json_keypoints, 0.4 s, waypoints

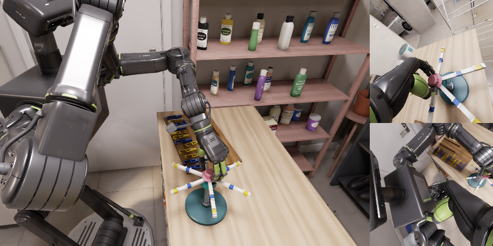R 171 -92 528, -82 1 -57, 42 68 -60, 49, tips 15 15 124, 21 79 125, 4 79 125, -12 80 122, -27 82 110. L 509 -70 187, 1 1 -100, -73 68 0, 38, tips 15 -20 124, 24 -73 125, 6 -74 126, -10 -39 63, -21 -39 59. Base. Camera 488 -596 759, -9 80 -59, 99 13 2
{"right": {"points": [270.3, -92.9, 595.8, 156.8, -115.2, 548.8, 186.0, -68.2, 507.1], "thumb": [14.6, 15.0, 124.1], "index": [21.0, 79.4, 125.2], "middle": [4.1, 79.1, 124.7], "ring": [-12.4, 79.6, 121.7], "little": [-27.5, 81.9, 109.5]}, "left": {"points": [508.0, -71.2, 307.1, 487.5, -50.0, 187.1, 530.2, -89.9, 187.0], "thumb": [15.5, -20.2, 124.4], "index": [23.7, -73.3, 125.2], "middle": [5.9, -73.9, 125.6], "ring": [-10.1, -39.4, 63.4], "little": [-21.2, -38.7, 59.0]}, "base": [0.0, 0.0, 0.000]}

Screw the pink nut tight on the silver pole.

{"right": {"points": [270.8, -92.7, 595.7, 157.2, -115.1, 548.8, 186.5, -67.9, 506.9], "thumb": [14.6, 14.7, 124.1], "index": [21.0, 79.6, 125.0], "middle": [4.0, 79.2, 124.8], "ring": [-12.5, 79.4, 121.7], "little": [-27.3, 81.8, 109.7]}, "left": {"points": [509.6, -71.2, 307.6, 481.1, -71.0, 187.5, 539.3, -69.4, 187.8], "thumb": [15.3, -20.3, 124.4], "middle": [5.9, -73.9, 125.7], "ring": [-10.1, -39.3, 64.6], "little": [-20.7, -38.8, 59.3]}}
